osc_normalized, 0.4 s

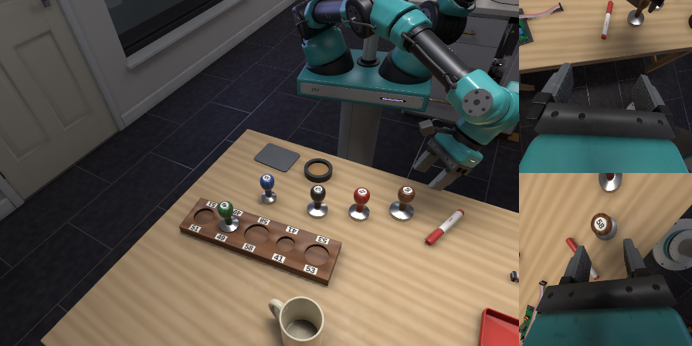R 652 248 115, 32 -44 -84, -82 -57 -1, 53. L 480 403 157, 74 -30 -60, -43 -90 -8, 94. Camera 1308 152 716, -64 -33 -70, -38 92 -9

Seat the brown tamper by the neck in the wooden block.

[0.000, 0.000, -0.033, 0.000, 0.000, 0.000, -0.14, 0.000, 0.000, 0.000, 0.000, 0.000, 0.000, -1.00]
